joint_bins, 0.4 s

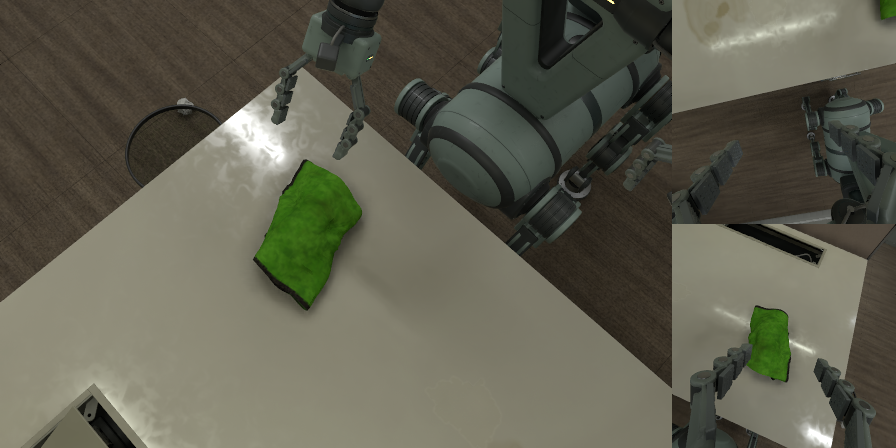R joints 141 39 -121 114 -84 60 -121, 577 -104 183, 56 13 -82, 22 -98 0, 90. L joints -5 122 39 108 -48 105 -143, 380 320 267, 0 0 -100, 0 -100 0, 116. Torso joints 187. Camera 884 261 1009, -26 -27 -93, -71 70 0

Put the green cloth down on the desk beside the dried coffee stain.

done
